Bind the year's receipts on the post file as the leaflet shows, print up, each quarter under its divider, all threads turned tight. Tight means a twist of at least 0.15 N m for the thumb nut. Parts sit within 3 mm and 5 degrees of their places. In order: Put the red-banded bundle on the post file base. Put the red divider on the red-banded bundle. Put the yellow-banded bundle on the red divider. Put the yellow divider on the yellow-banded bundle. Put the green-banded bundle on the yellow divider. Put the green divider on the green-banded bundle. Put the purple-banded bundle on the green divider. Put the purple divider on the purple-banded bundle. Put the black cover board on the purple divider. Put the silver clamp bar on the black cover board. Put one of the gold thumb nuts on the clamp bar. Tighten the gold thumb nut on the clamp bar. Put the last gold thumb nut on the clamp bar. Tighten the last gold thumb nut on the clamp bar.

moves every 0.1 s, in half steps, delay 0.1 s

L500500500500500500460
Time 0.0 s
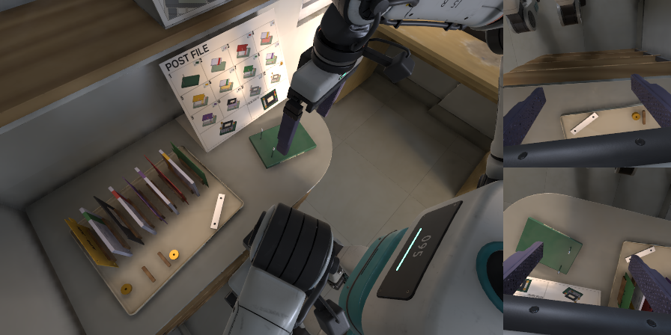C563 R532601320500600500431500427128e606547333 L512623256500600500431500427128e484568187

L497500506502494498460
L490500517505486493460
R498502500 L481498539510470483460
R496504499500502500500 L470496560515452474460
R494504499 L458496578518438467460
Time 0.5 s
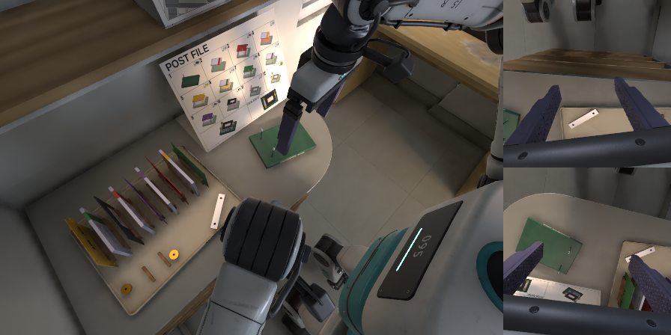C563 R532602320500600500431500428128e605547333 L508623264511599508450513414060e483571187

R494504499500504500500 L449494587521430463464e491522495
R492506499500504500500 L442492592523426461500e493522493
R492506499500504500500 L435490591523426459500e491526495
R490508497500506500500 L429490590523426457500e490530497
R488508498500506500500 L425488589524426454500e491530495
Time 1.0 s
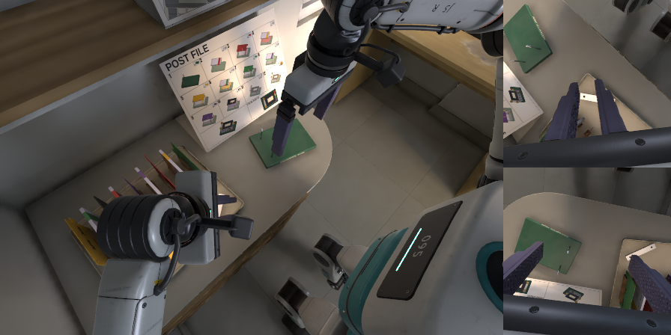C563 R530603320500600500428500431128e603547332 L492621288531585542524535410024e480578187

R486510498500506500500 L422486585524430454500e491532495
R485510496500506500500 L420482583526432452500e492528499
R483512496500508500500 L422478579527434448500
R483512496500508500500 L423476575527436444500
R481514496500510500500 L424470569529440442500
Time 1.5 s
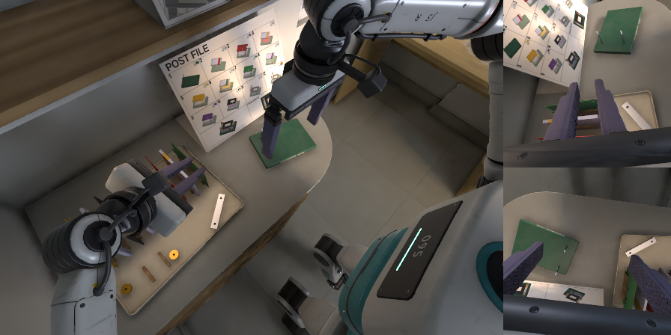C563 R526606319500600500423500436128e599549331 L470616310527557578585523453024e478586188

R481514496500510500500 L428468562530442440500
R479516497500510500500 L430466554532446437500
R479514497500510502500 L436464547534450435500
R479514497500510502500 L439464538535454431500
R479514495500510500500 L441466528535456431500
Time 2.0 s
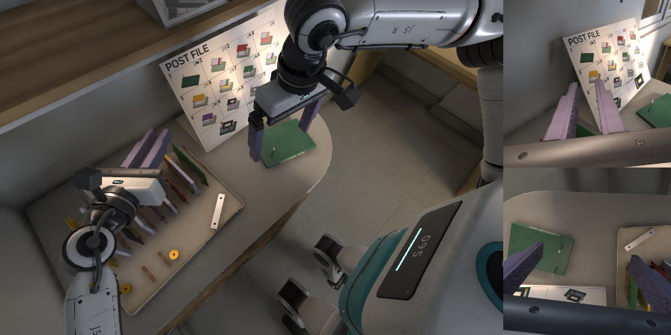C563 R520610318500600500417500444128e594551329 L452607324507520598595470499024e476596189

R479516495500510500500 L442472518535460429500
R479516495500510500500 L445476509537464429500
R479514497500510500500 L448482501535466427500
R479516497500510500500 L451490494535468427500
R479516497500510500500 L453498484535468427500
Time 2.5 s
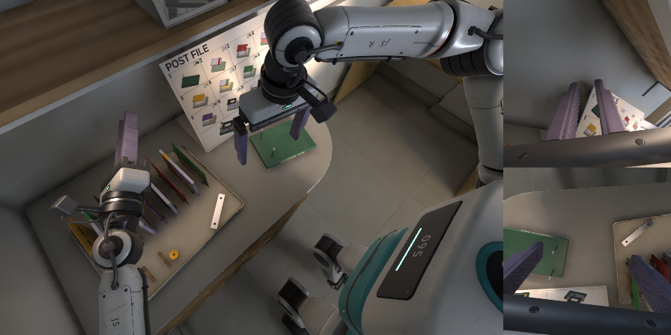C563 R514614317500600500412500452128e588554326 L437601326477493597552415506024e476611190

R479514497500510502500 L456508476535470427500
R481514496500510502500 L461516467534472425500
R481514496500508500500 L467526462534472425500e523584507
R481512496500508500500 L472534455534472425500
R483512496500508500500 L479544450532472425500
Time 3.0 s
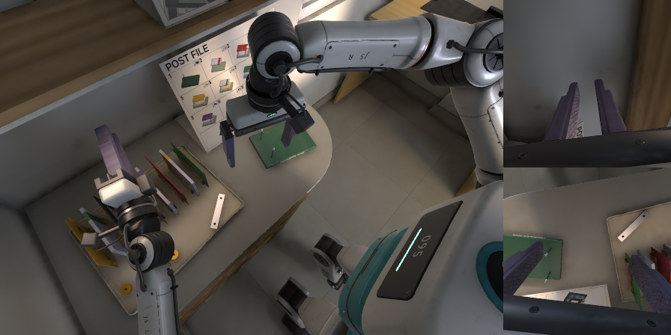C563 R509618316500600500408500460128e584557323 L427608317445493584483403481024e482632190

R485510496500508500500 L491548445532474425500
R488510498500506500500 L500556439532474423500
R488508498500506500500 L509562434528474424500
R490508499 L521562431527474426500
R490506499500504502500 L535562427523474430500
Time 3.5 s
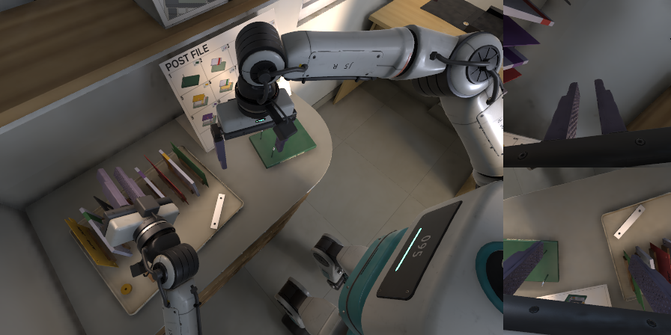C563 R506621315501600500406500465128e580560321 L428624299430518569434446447024e488643186

R492506499502504502500 L544562424519476433500e519512463
R494504499502504500500 L549556425516478439500e517504459
R496504499 L549550431515480446500
R496502499 L541540446510484456500
L528526464506490471500
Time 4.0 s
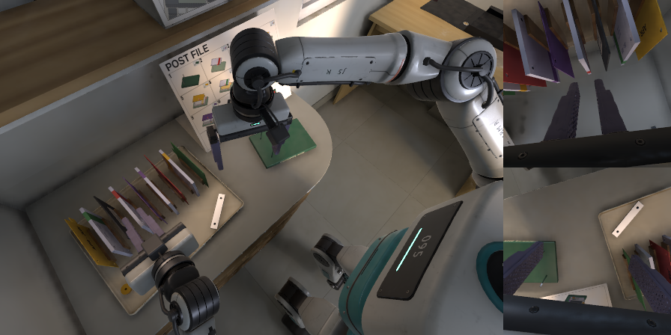C563 R504622315500600500405500468128e578561320 L440638280435546560430494429024e494646175

L514514482504494485500
R500502500 L505506495501498494500
hold
R500500500500502500500
hold
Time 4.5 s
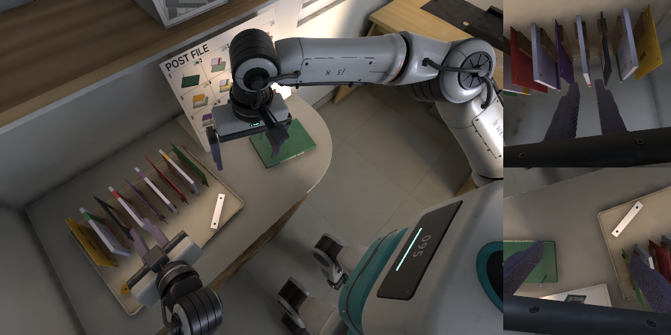C563 R504622315500600500405500468128e578561320 L442640277437549559432500427024e495646174

hold
hold
Re500512512
Re497522521
Re495524521
Re494526519
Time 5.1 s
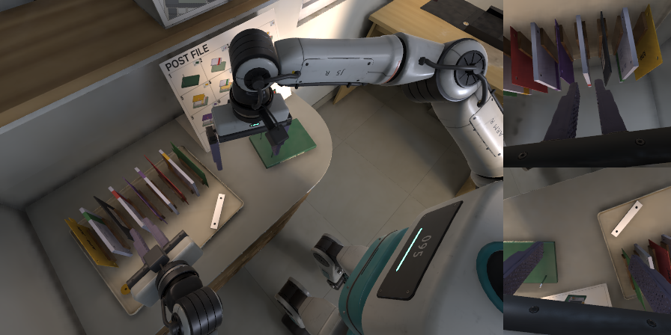C563 R504622315500600500405500469128e578564323 L442640277437549560432500427024e495646174

hold
hold
hold
L496506503
L491516509
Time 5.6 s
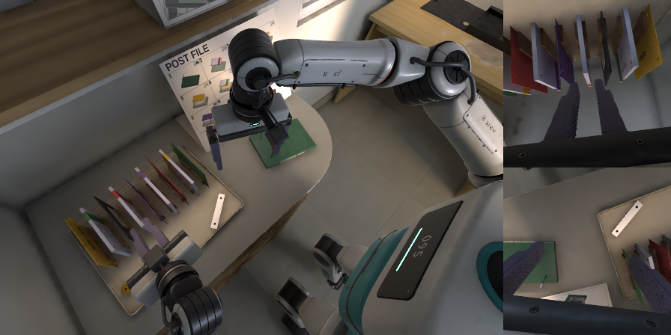C563 R504622315500600500405500469128e577566325 L442641278437549559432500427024e495646174

L484530516
L478538519
L479542521
L478542519
L484532514
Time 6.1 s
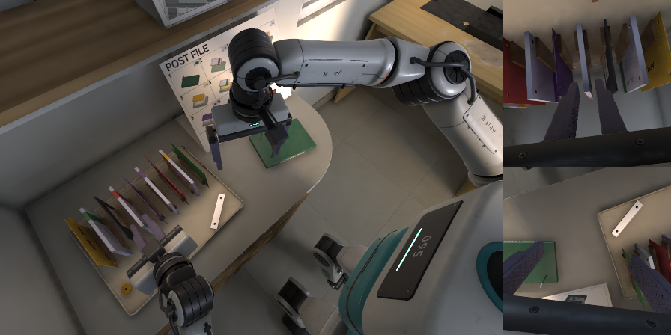C563 R504622315500600500405500469128e577566325 L436651283437549559432500427024e496650177

L491520509
L495510505
hold
L498502500
L500500500500500500476
hold
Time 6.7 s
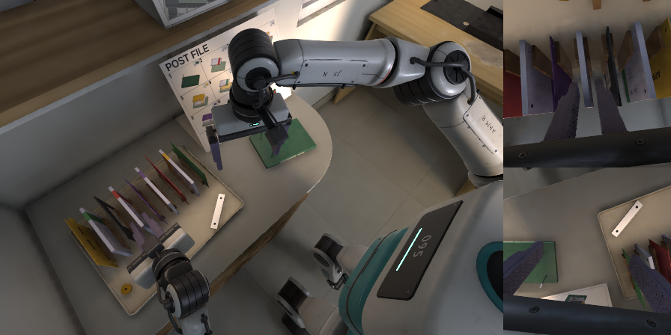C563 R504622315500600500405500469128e577566325 L435654284437549560432500427024e497651178

hold
hold
hold
hold
L502488498
R500500500498498500500 L503474496
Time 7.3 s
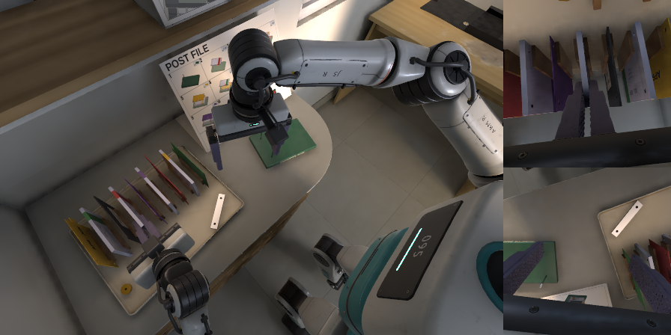C563 R504622315500600500405500469128e577566325 L435653284437549559432500427008e497651178

L507448493
L513424490500500502500
L516408486
L516402486500500500500
L523410491503502494500
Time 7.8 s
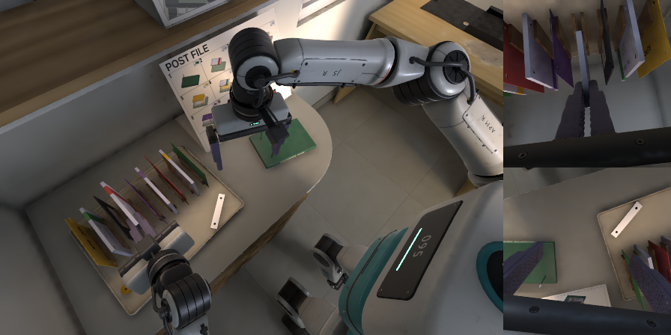C563 R504622315500600500405500468128e577567325 L438635281436549559432500427008e490644181

L534426500508504487500
L548452514517508476500
L562476524526510464500
L569494531529512458500
L575504536530514454500
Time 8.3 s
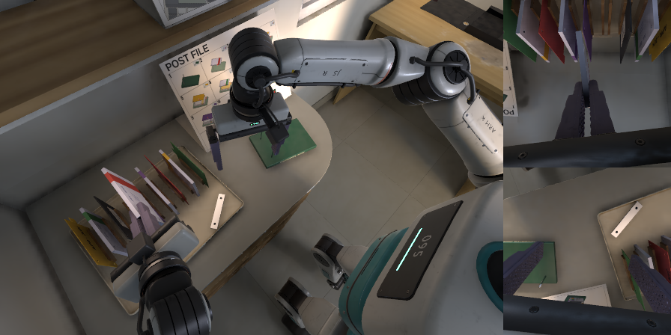C563 R504622315500600500405500468128e577567325 L451621284452552570430526433008e488643188

L578510538532514451500
L577514536532514453500
L577518534532514453500
L577518534532514451500
L575518534530514452500
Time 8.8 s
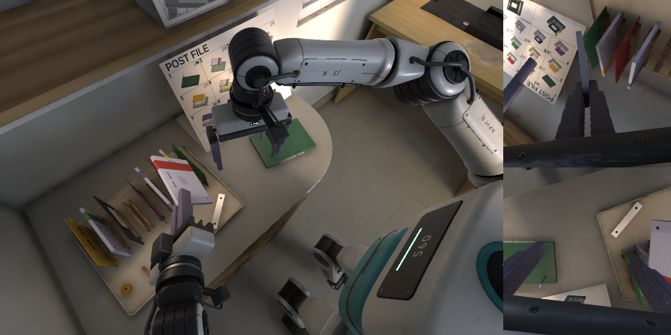C563 R504622315500600500405500468128e577567325 L472624294486542589446572457008e499658192

L575518532530514452500
L575518532532514451500
L573516531532514453500
L566514530529514458500
L558512525523512463500
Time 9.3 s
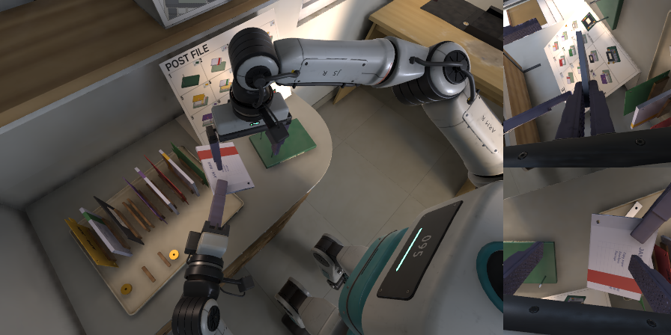C563 R504622315500600500405500468128e577567325 L492629302512514598482598488008e521673196

L543508517516508472500
L525504509510504483500
L513502504505504493500
hold
hold
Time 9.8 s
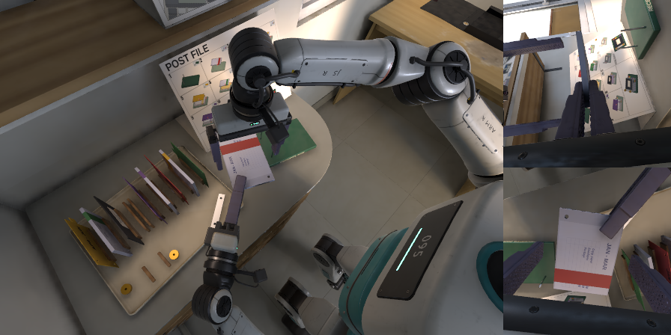C563 R504622315500600500405500468128e577567325 L501631306519500598500600500008e530677198

hold
R500508502500502500489
R500518502
R500532500
R500540500500500502500
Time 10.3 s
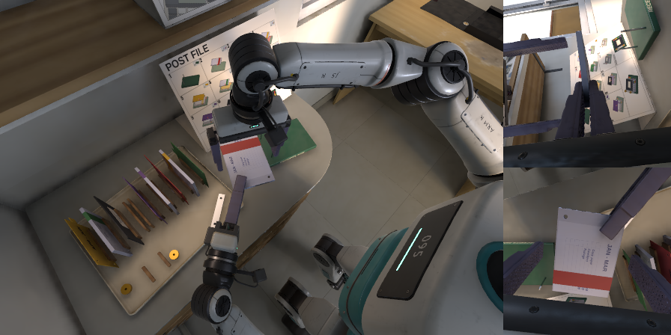C563 R504626315500600500405500469118e577568326 L501631306519500598499600500008e530677198

R500534500
R500520500
R500510500
hold
R500502500
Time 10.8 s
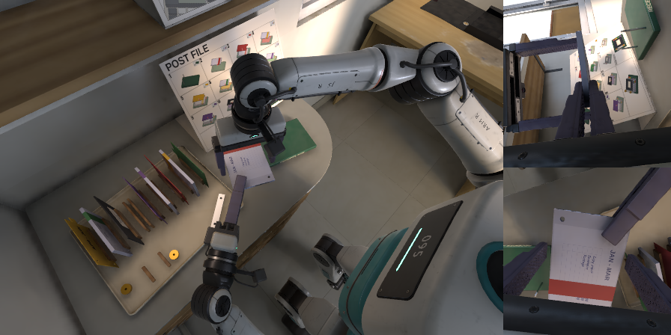C563 R504631315499600500405499469117e578570329 L501631306519500598499600500008e530677198

R500502500500500500480
hold
hold
hold
hold
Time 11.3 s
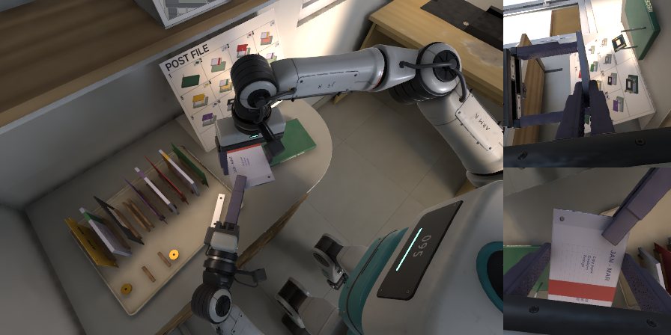C563 R504632315499600500405499469103e578570329 L501631306519500598499600500008e530677198

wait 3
L500498500500498500513
hold
hold
R500500500 L498500500502500500500
hold
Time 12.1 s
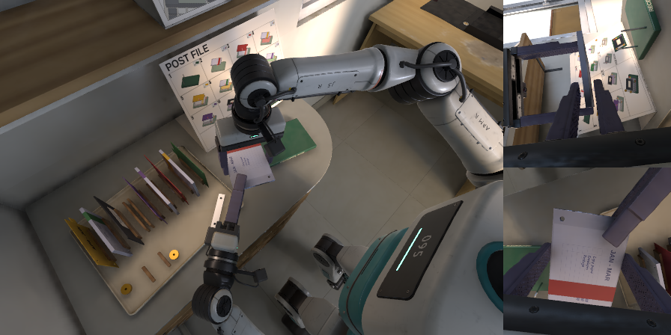C563 R504632315499600500405499469103e578570329 L500631306519500598499600500021e530677198

hold
L501500494
L498500482
R504500503500504500500 L493500459
R510504511500510500500 L485500433498500500500
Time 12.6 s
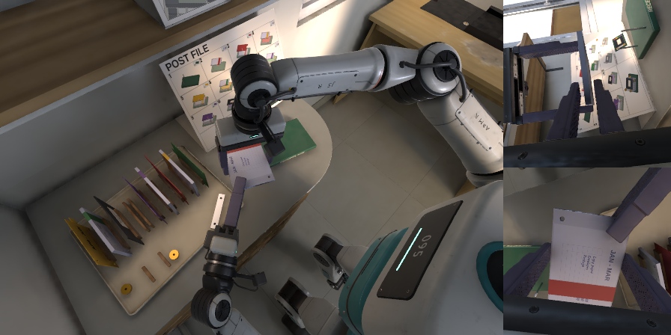C563 R504632315499600500405499470103e578570329 L500631301519500598500600500021e531677195

R517510524500522500500 L479498436493498509500
R528516541500538500500 L470496460485494524500e462484473
R538522556500548500500 L464492487477490537497
R545526563500556500500 L460488505470488546500
R547526564500560500500 L457488514468486551500
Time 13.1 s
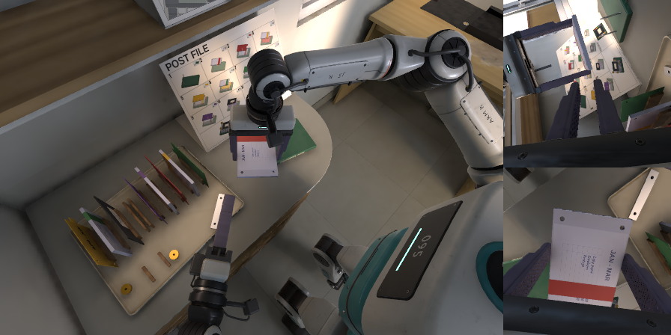C563 R513637327499600500400499507103e587569339 L491629292510520597475595483021e517670187

R547526564500560498500 L453492514468484551500
R547528566500558498500 L453496512468484551500
R547528566500558500500 L453502512468484551500e434448521
R547528566500560500500 L453508512468484551500
R547526564500560500500 L453516510468484551500
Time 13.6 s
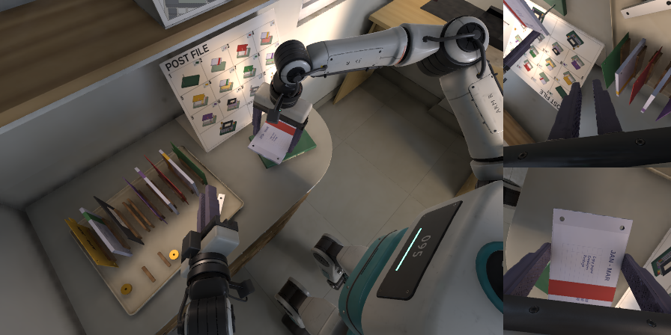C563 R525645345499600500420499560103e601570349 L478629296479546586440563451018e497656191

R544526561500556498500 L453524508468486551500
R540522557500552498500 L453532510468486551500
R532518546500542500500 L453534510468484549500
R522512531502528500500 L459534507472486544500
R512506517502514500500 L466528504476490535500
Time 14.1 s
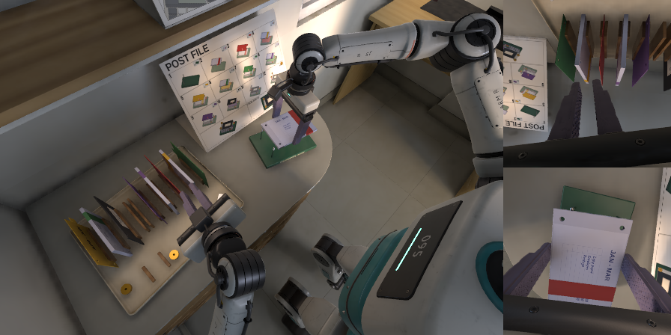C563 R535650359500600500453500588103e609571355 L466637299445551566430514430018e491650197

R505502505500506500500 L476520503485492524500
L488510502492496513500
L496504501
hold
hold
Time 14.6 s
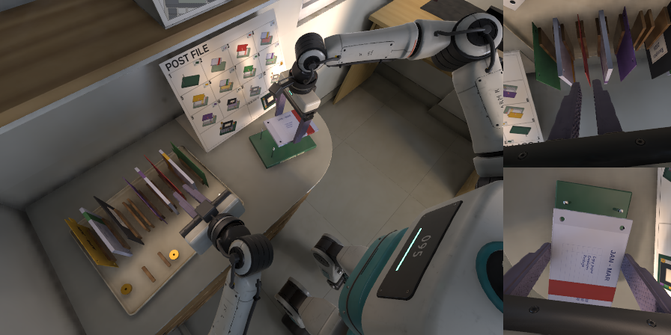C563 R536651359500600500455500589103e610572355 L462640299437549560431500427018e491650199

R489502493 L498504502
R480504488 L497508504
R478508489 L493516507
R483510490500498500500 L489522511
R489512495 L486526514
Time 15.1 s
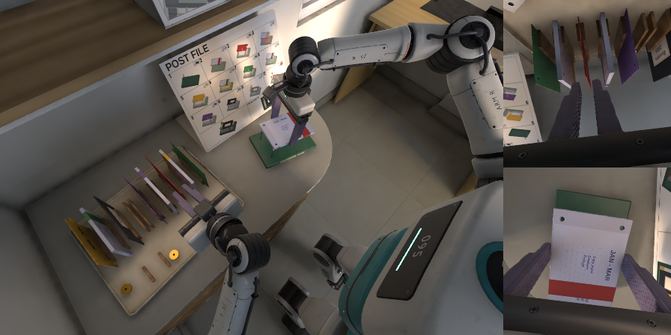C563 R532653357500600500455500589103e606573354 L461643301437549560431500427018e492651199

R496516499e494500497 L486528514
R500528500 L486530514
R500540500 L486530514500498500500
R500550500 L486528514
R500554500 L487524512
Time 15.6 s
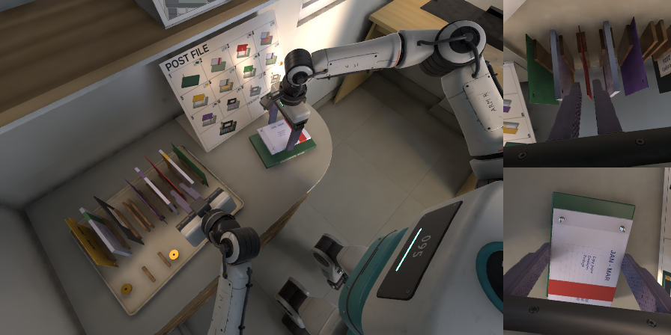C563 R531662357500600500454500589103e604576354 L457651305436550559432500427018e494653199

R500544500 L491516507
R500528498 L497510504
R500514498
L498502500
hold
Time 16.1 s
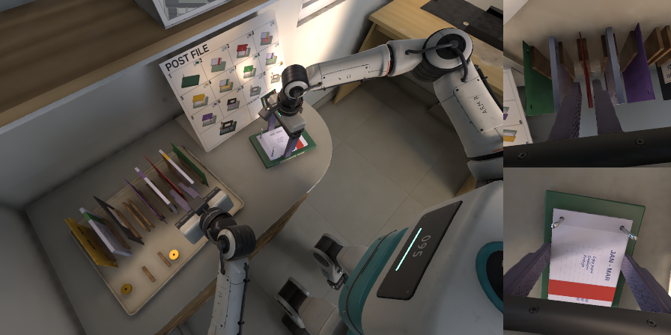C563 R531669357500600500454500589103e603579355 L455654306436549559432500427018e494654199

R500498500500500500514 L500500500500500500482
hold
hold
hold
hold
